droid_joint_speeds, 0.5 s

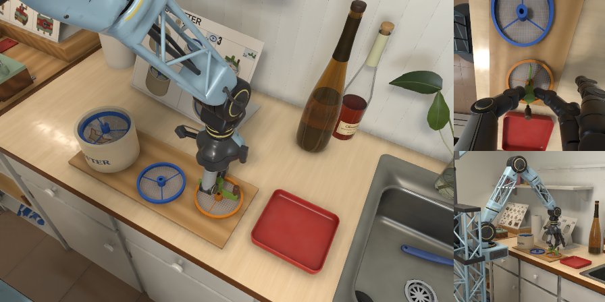R joints 18 23 4 120 -2 37 -17, 589 -141 88, -1 0 -100, 100 7 -1, 13, tips 0 -19 175, 30 97 176, 0 17 178, -30 97 176. Torso joints 541. Camera 157 -358 770, 59 27 -76, 46 -89 4

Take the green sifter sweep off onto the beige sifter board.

[0.02, 0.01, 0.01, 0.06, 0.02, -0.16, -0.03, 1.00, 0.000, 0.000, 0.000, 0.000, 0.000, 0.000, 0.000, 0.000, 0.000, 0.000, 0.000, 0.000, 0.000]
